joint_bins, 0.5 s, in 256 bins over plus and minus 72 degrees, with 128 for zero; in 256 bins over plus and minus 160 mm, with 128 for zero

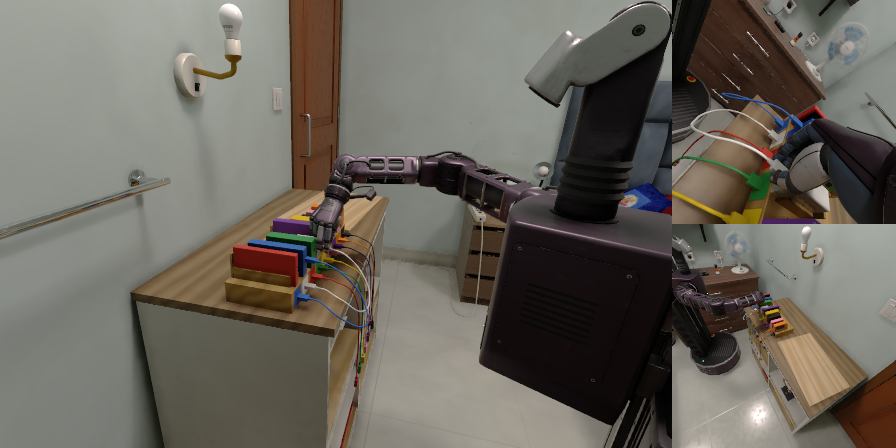R joints 97 38 -98 72 -47 72 98, 541 -105 866, 11 7 -99, -30 95 4, 8, tips 12 29 105, 19 49 106, 6 50 105, -9 36 47, -18 35 42. Torso joints 508. Base. Camera 27 493 1214, 59 -73 -34, -77 -64 3

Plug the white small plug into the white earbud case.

128 125 129 122 129 131 125 0 128 128 128 128 128 128 128 128 128 128 128 128 128 128 128 128 128 128 128
